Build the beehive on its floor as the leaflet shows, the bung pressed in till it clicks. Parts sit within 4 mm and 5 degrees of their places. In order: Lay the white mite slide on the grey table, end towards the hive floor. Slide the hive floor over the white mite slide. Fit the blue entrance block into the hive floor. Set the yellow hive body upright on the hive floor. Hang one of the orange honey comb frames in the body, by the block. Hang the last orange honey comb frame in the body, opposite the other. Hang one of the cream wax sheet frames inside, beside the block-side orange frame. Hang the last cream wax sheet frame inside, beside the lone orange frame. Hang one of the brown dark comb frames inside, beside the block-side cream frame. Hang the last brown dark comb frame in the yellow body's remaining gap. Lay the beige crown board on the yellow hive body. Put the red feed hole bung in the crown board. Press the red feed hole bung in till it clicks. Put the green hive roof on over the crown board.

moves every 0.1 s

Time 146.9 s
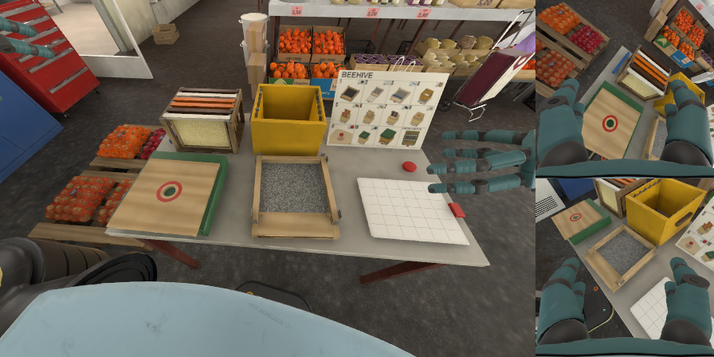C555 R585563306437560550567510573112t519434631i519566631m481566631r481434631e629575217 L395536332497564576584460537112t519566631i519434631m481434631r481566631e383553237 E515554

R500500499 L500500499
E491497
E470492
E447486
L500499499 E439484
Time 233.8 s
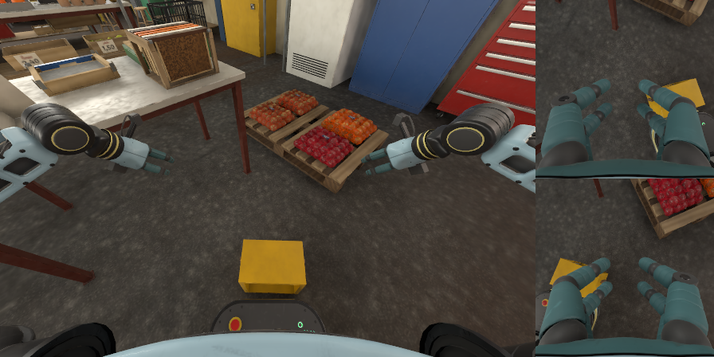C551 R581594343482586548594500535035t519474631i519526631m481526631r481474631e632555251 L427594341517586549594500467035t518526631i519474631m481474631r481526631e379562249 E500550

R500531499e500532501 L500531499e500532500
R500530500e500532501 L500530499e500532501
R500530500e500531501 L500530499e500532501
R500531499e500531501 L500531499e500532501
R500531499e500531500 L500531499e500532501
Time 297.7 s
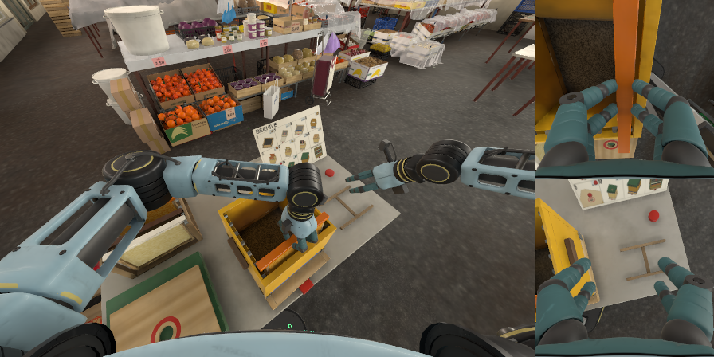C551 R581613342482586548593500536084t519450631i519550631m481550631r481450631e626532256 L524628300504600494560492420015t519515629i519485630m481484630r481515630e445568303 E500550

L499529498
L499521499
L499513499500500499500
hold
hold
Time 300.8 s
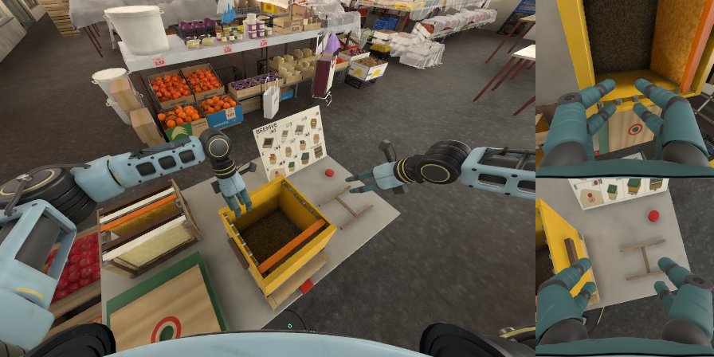C551 R582613342482586548593500536084t519450631i519550631m481550631r481450631e626533256 L479625324518596476556471423024t519520631i519480631m481480631r481520631e408568291 E500550

L429501519506501504500
L428501515506501504500
L427501511506501504500
L427502508505501505500
L427502505505501505500
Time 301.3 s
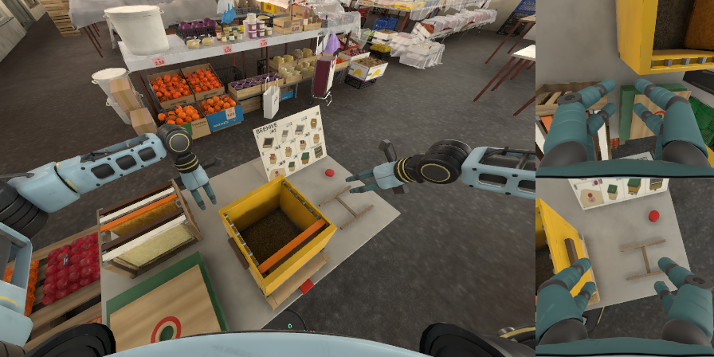C551 R582613342482586548593500536084t519450631i519550631m481550631r481450631e627532256 L451626331513598484557479420024t519520631i519480631m481480631r481520631e396565280 E500550

L427502503506501505500
L427501501506500505500e476489469
L427501501506500505500
L427501501506500504500
L427501501505501504500
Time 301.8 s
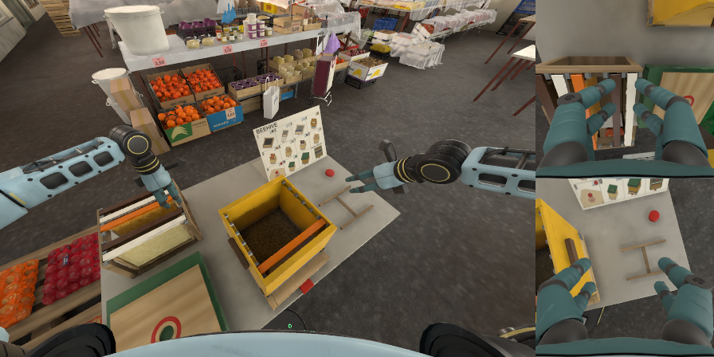C551 R582613342482586548593500536084t519450631i519550631m481550631r481450631e627532256 L425627332507599491557488419024t519520631i519480631m481480631r481520631e386562268 E500550

L427501501505501504500
L428503501505501505500
L433511500505501505500
L441520500505501504500
L458526500504500503500
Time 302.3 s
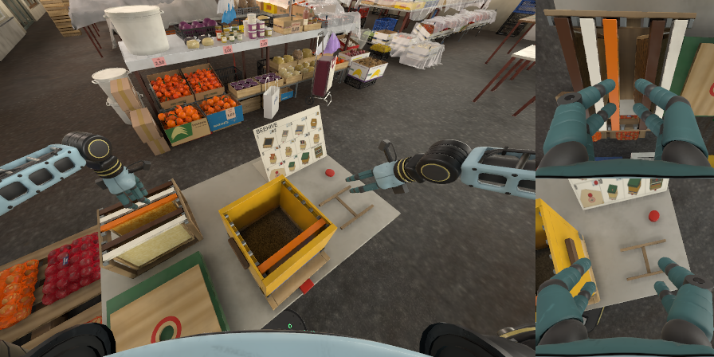C551 R582613342482586548593500536084t519450631i519550631m481550631r481450631e627532256 L394630333502600498556497417024t519520631i519480631m481480631r481520631e382561259 E500550

L476528499
L490521499
hold
hold
hold
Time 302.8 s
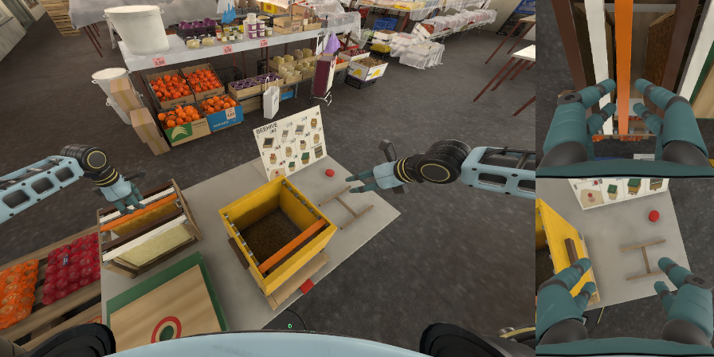C551 R582613342482586548593500536084t519450631i519550631m481550631r481450631e627532256 L388637333500600500557500418024t519520631i519480631m481480631r481520631e382563259 E500550

hold
hold
hold
L501500500
hold
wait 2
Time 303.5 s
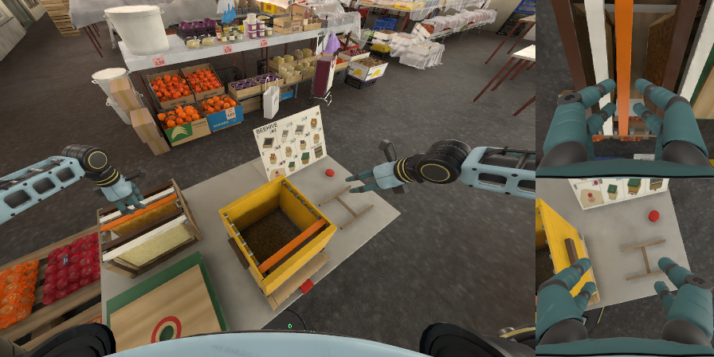C551 R582613342482586548593500536084t519450631i519550631m481550631r481450631e627532256 L388638333500600500557500418024t519520631i519480631m481480631r481520631e382563259 E500550

L500507499
L500515500
L500522500
L500524500
L500523499
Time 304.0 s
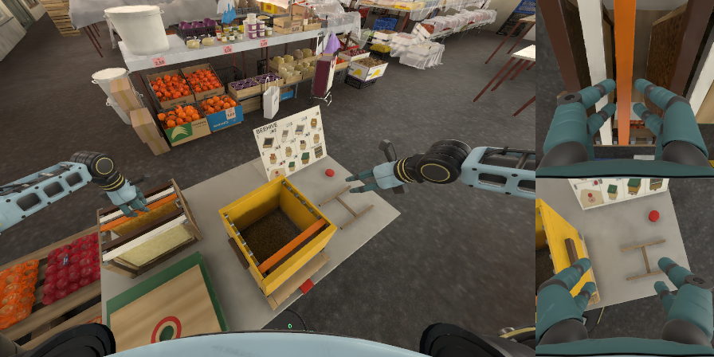C551 R582613342482586548593500536084t519450631i519550631m481550631r481450631e627532256 L388645333500600500557500418024t519520631i519480631m481480631r481520631e383565260 E500550

L500519499
L500512499
hold
hold
Lt499495500i500502501m500503501r500496500
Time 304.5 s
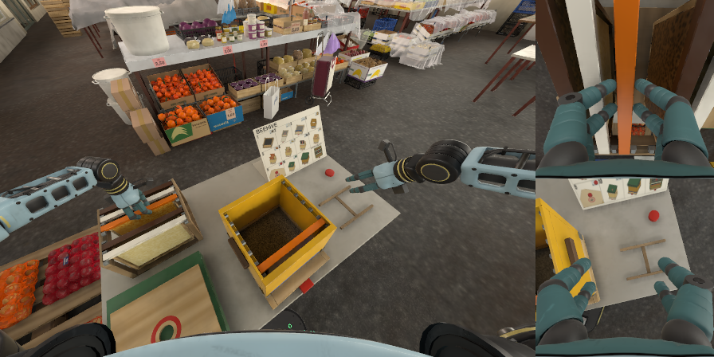C551 R582613343482586548593500536084t519450631i519550631m481550631r481450631e626532257 L388648334500600500557500418022t519520631i519482631m481482630r481520631e384566262 E500550

Lt499489496i500513495m500513495r500485495
Lt500477489i500532483m500532483r500467482
Lt500471484i500539473m500539473r500459473
Lt500474486i500537476m500537476r500462476
Lt500474485i500538474m500538474r500461474
Li500539473m500538473
Lt500473485i500539472m500539472r500460473
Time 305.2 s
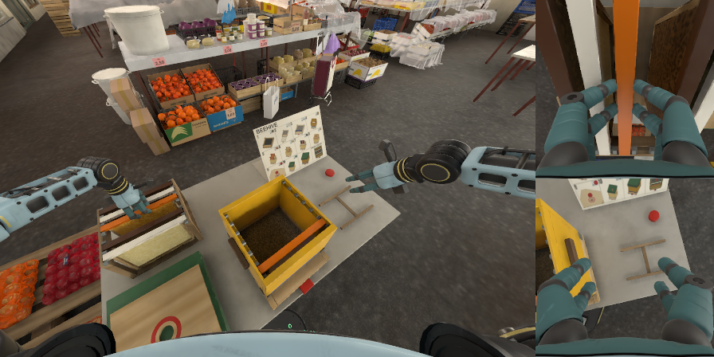C551 R582613342482586548593500536084t519450631i519550631m481550631r481450631e627532256 L388649333500600500556500417015t519516630i519485630m481485630r481516630e384566262 E500550

Lt500472484i500540470m500540471r500459471
Lt500471483i500542468m500541469r500458469
Lm500542468
Lr500457468
hold
L500498499
L500488499
L500475499e497489497
L501456499
L501439498
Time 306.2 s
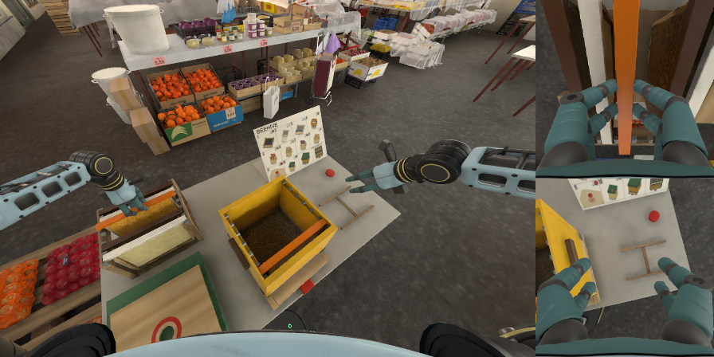C551 R582613342482586548593500536084t519450631i519550631m481550631r481450631e627532256 L388641333500600500556500417015t519516630i519485630m481485630r481516630e384564260 E500550

L502428498
L501423498
L501422499
L501422499
L503422500
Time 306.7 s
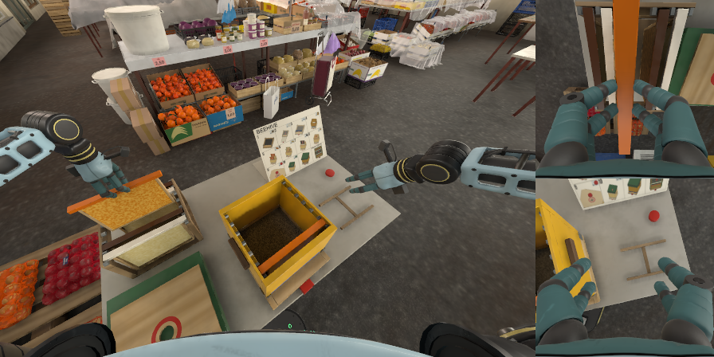C551 R582613342482586548593500536084t519450631i519550631m481550631r481450631e627532256 L388612333500600500556500417015t519516630i519485630m481485630r481516630e381558256 E500550

L508425501
L525437506
Re499500502 L543453511e510490525
L559471516e514493531
L568484519e518495536
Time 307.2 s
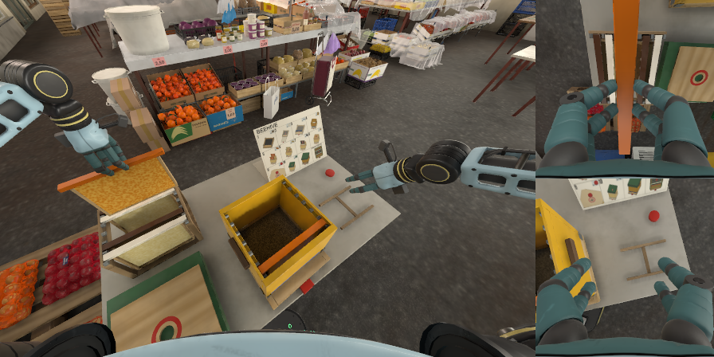C551 R582613342482586548593500536084t519450631i519550631m481550631r481450631e627532256 L401592338500600500557500418015t519516630i519485630m481485630r481516630e384554263 E500550

L572493519e521497537
L573497518500499500500
L574497515
L574497513
L575498509
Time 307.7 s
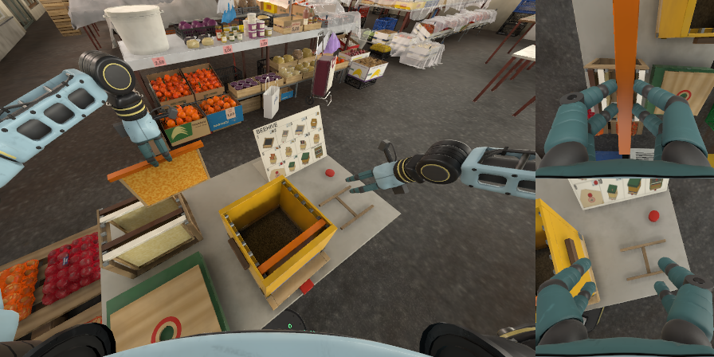C551 R582613342482586548593500536084t519450631i519550631m481550631r481450631e627532256 L430592345499600500557500418015t519516630i519485630m481485630r481516630e393553278 E500550

L575498506
L576498501501499499500e534498531
L575497497t500472485r500458469e536497530
L575497492e538496528
L574497488500499500500e541497527
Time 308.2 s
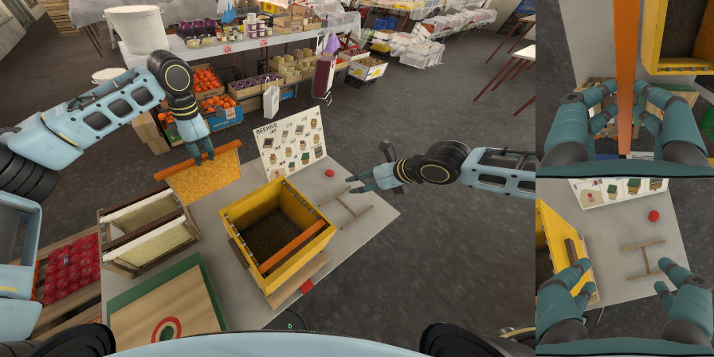C551 R582614342482586548593500536084t519450631i519550631m481550631r481450631e627532256 L460592346500600500558500419015t519516630i519485630m481485630r481516630e406553290 E500550

L574498485e543498525
L573498484e544498522
L571498483500499499500e544497519
L567497483e546496517
L557497485
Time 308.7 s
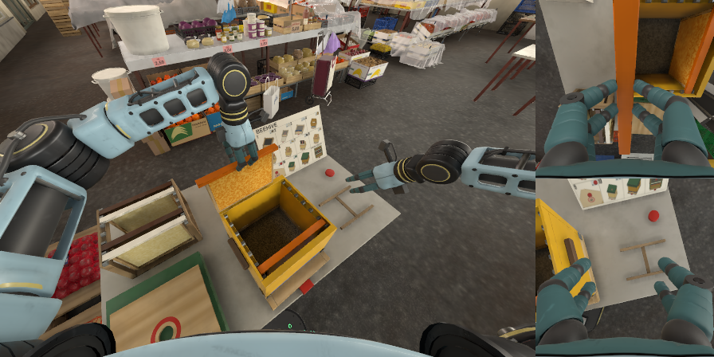C551 R582613342482586548593500536084t519450631i519550631m481550631r481450631e626532255 L488592341499600500559500419015t519516630i519485630m481485630r481516630e423551299 E500550

L544497487
L526498491
L512498495
hold
hold
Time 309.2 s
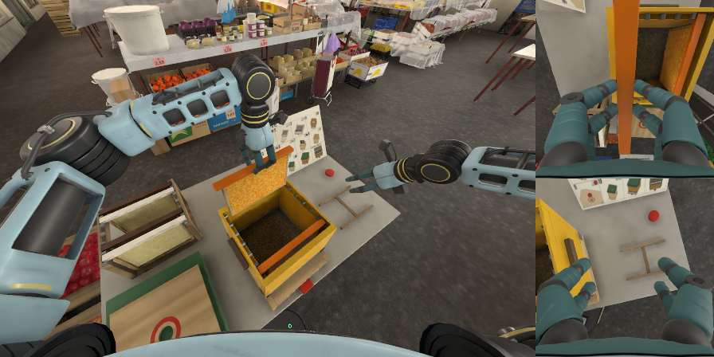C551 R581613342482586548593500536084t519450631i519550631m481550631r481450631e626532256 L497592339500600500559500419015t519516630i519485630m481485630r481516630e431551302 E500550

hold
hold
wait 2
L498497498
L497497498
hold
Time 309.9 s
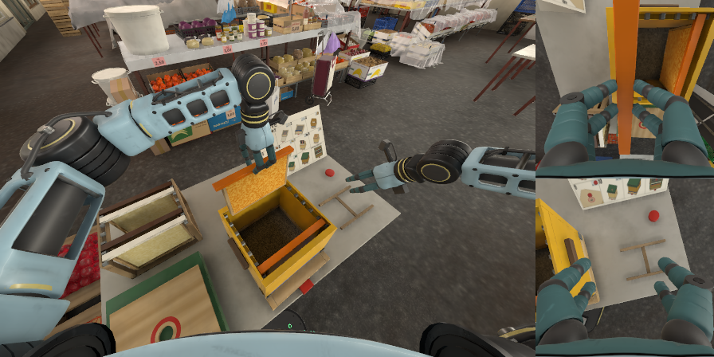C551 R582613342482586548593500536084t519450631i519550631m481550631r481450631e626532255 L497592339500600500559500419015t519516630i519485630m481485630r481516630e431551302 E500550

hold
hold
L499508497
L500520497501500501500
L500537497502499502500
L499549498503499502500
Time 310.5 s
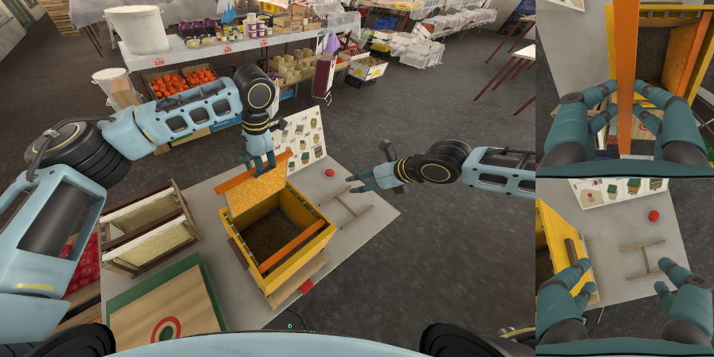C551 R582613342482586548593500536084t519450631i519550631m481550631r481450631e626532256 L497596338499600500559501419015t519516630i519485630m481485630r481516630e431554302 E500550

L499559498503500503500e500524499
L499562498504500503500e502524499
L499562497504500503500e502524498
L499558497504500502500t500473486m499541468e504525498
L499548497e504521498
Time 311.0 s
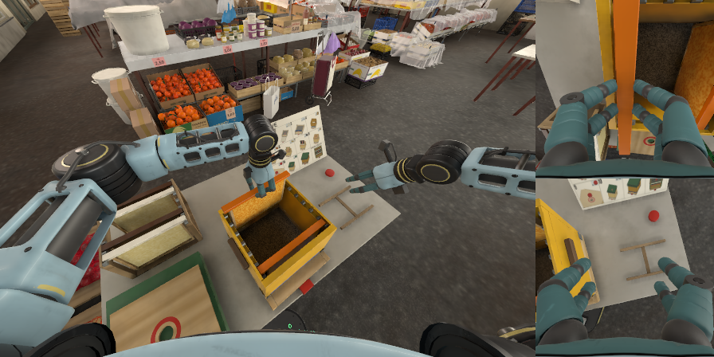C551 R582613342482586548593500536084t519450631i519550631m481550631r481450631e626532255 L497620338495600505560507420015t519516630i519485630m481485630r481516630e431564301 E500550

L499538498e504516498
L498529498
L498521498501500500500
L499513498
hold
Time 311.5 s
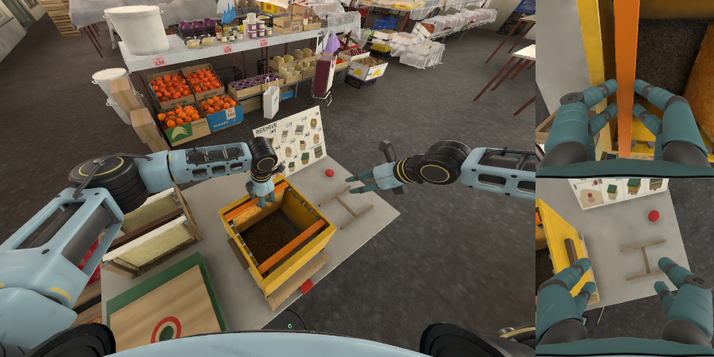C551 R581614342482586548593500536084t519450631i519550631m481550631r481450631e626532256 L497635338494600506560509420015t519516630i519485630m481485630r481516630e432569301 E500550

hold
L498498499
hold
hold
L499500498502500501500t500485494i500524487m500524487r500476488
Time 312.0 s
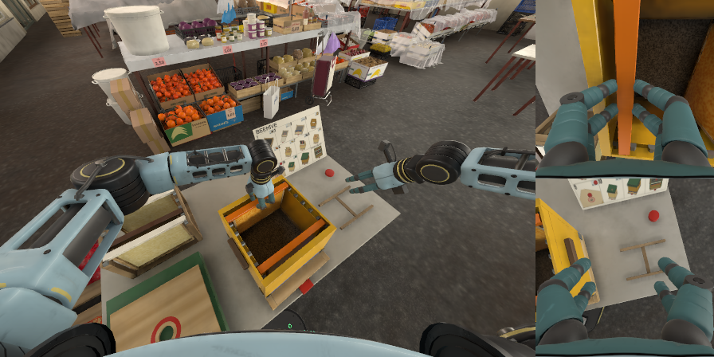C551 R581614342482586548593500536084t519450631i519550631m481550631r481450631e626532256 L497636338494600507560509420015t519516630i519485630m481485630r481516630e432570301 E500550

L499500497504500503500t500499500i500499500m500499500r500500499
L500501496508500506500t500502500i500498500m500498500r500502500
L501503495511500508500t500501500i500499500m500499500r500501500
L501504495514500510500t500502500i500498500m500498500r500502500
L501504495516500511500t500501500i500500499m500500499r500501500
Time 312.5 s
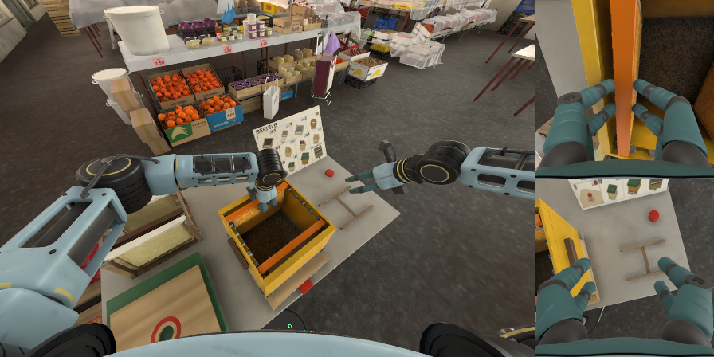C551 R581614342482586548593500536084t519450631i519550631m481550631r481450631e626532256 L497637338485597520558525422021t519519630i519481630m481481630r481519630e434569301 E500550

L501503495516500511500t500505500i500494500m500494500r500505500
L501502496514500510500t500505501i500493501m500493501r500505501
L500498496510500508500t500505501i500493501m500493501r500505501
L499493498507500505500i500494501m500494501
L498484499i500494500m500495500e502491502
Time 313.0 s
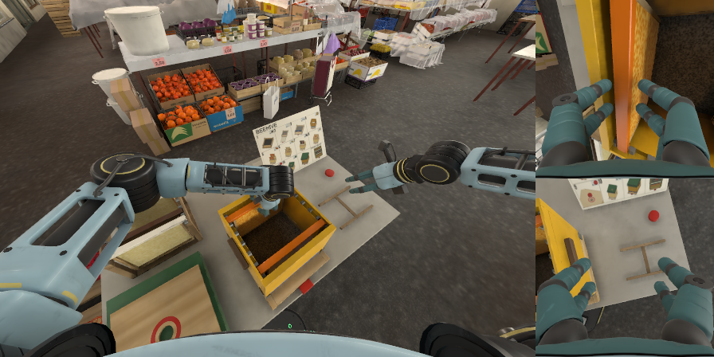C551 R581614342482586548593500536084t519450631i519550631m481550631r481450631e626532256 L498637337474590534554543428033t519524631i519475631m481475631r481524631e439569302 E500550

L497476500t500496500i500497500m500498500r500496500e497486502
L491469501500500500500t500489497i500516496m500516496r500485496e490482502
L482466503498500499500t500476490i500538484m500537484r500466484
L464475507496500497500t500499500i500502500m500502500r500500501
L447486510493501496500t500507503i500493503m500493503
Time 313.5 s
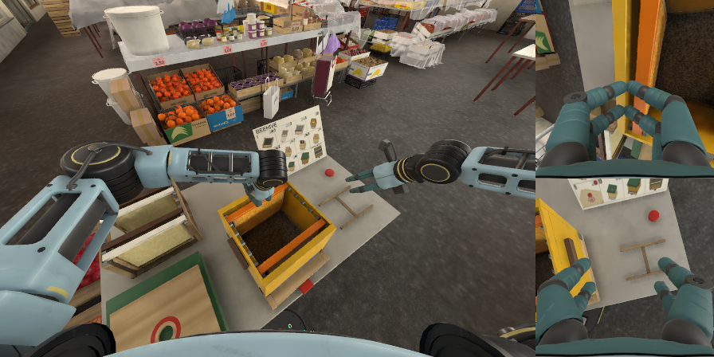C551 R581613342482586548593500536084t519450631i519550631m481550631r481450631e626532256 L491626339475591533554541427004t519512628i519491626m481490627r481508627e433562302 E500550

L435495512492501495500
L429499512491501494500i500493503r500508502e440494478
L428501509491501494500
L428501504491501494500
L428501497492500494500
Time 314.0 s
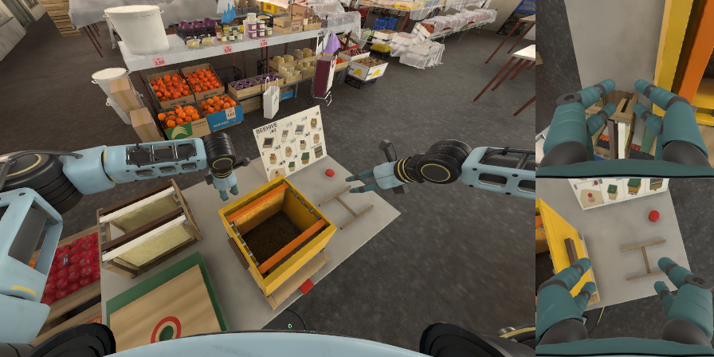C551 R582613342482586548593500536084t519450631i519550631m481550631r481450631e626532256 L464625342484596522556527422024t519520631i519480631m481481631r481520631e410560293 E500550

L428501489492500495500
L430501481492500495500
L433501474493501495500e456494453
L436501467493501495500
L438501462493501496500
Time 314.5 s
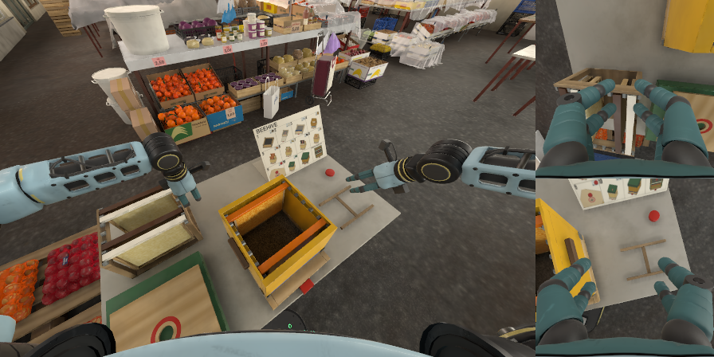C551 R582613342482586548593500536084t519450631i519550631m481550631r481450631e627532256 L437626333492599513557515419024t519520631i519480631m481480631r481520631e390558275 E500550

L440501459493500496500
L441501458493500496500
L441501458493500496500
L442503458493501496500
L447511461494501497500
